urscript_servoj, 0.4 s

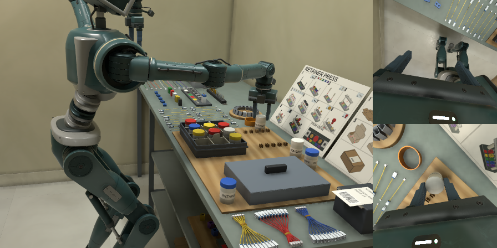R joints 85 18 -87 40 -91 80 -22, 657 -193 70, 10 9 -99, 69 -73 0, 44. L joints 13 128 26 131 -36 90 -134, 240 258 325, 0 0 -100, 0 -100 0, 110. Torso joints 342. Base. Camera -271 -1431 566, 40 85 -34, 91 -41 4
servoj([1.4841, 0.3105, -1.5179, 0.6896, -1.5921, 1.3959, -0.3838]) # right
rq_move(154) # right
servoj([0.2225, 2.2395, 0.4557, 2.2892, -0.6311, 1.5753, -2.3351]) # left
rq_move(0) # left
set_torso([0.342])
set_base([0.000, 0.000, 0.0000])

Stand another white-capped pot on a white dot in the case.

servoj([1.5353, 0.3576, -1.5106, 0.7901, -1.5840, 1.4500, -0.3280]) # right
rq_move(163) # right
servoj([0.2245, 2.2390, 0.4559, 2.2901, -0.6303, 1.5761, -2.3342]) # left
